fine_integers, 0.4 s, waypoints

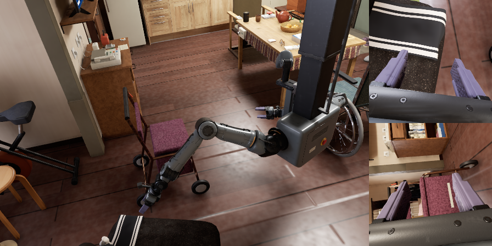R 555 -266 514, 88 44 -19, -10 -23 -97, 70. L 327 875 561, 28 53 -80, 76 -63 -15, 73. Base. Camera -632 1115 1784, 69 -41 -59, -57 -81 -11
55504,-26644,51446,-16553,8464,-9022,6989,32654,87506,56123,-24345,-10642,-6938,7289,0,0,0

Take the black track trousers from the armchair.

57722,-23902,48262,-14323,10212,-9209,6989,30757,92810,53586,-22721,-14469,-7640,7289,3,1,0
